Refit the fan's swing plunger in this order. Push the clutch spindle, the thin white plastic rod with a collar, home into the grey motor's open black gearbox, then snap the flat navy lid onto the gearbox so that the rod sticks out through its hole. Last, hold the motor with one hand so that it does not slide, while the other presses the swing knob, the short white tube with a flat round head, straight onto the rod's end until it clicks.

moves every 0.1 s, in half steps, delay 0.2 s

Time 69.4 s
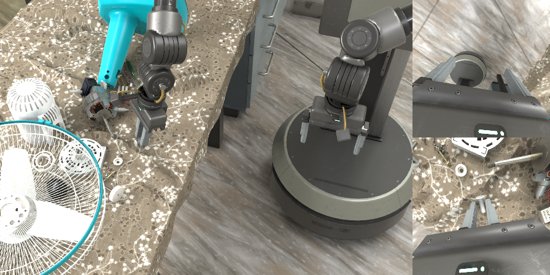C552 R454785473475596487452500588020e476682532 L568756446500600500404500529110e627665470

R502506500
R502512501
R502516501
R500514502
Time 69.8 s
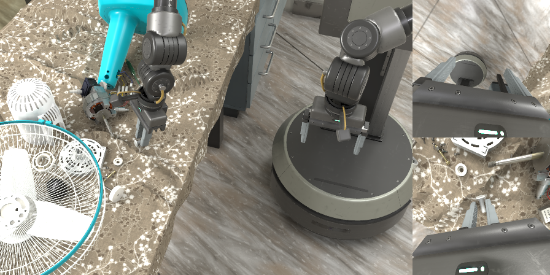C552 R454786473476596487452499588020e476682531 L568756446500600500404500529110e627665470

R500508500500502500500
R500502500
hold
R500502500500500500490
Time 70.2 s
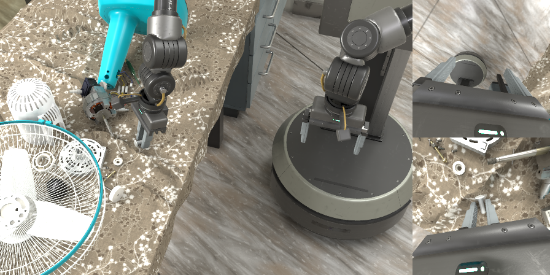C552 R455787473475596487453500588020e476683531 L568756446500600500404500529110e627665470

R500502500500500500490
R500502500500500500490
R500502500500500500495
R500502500500498500495
R500502500500498500495
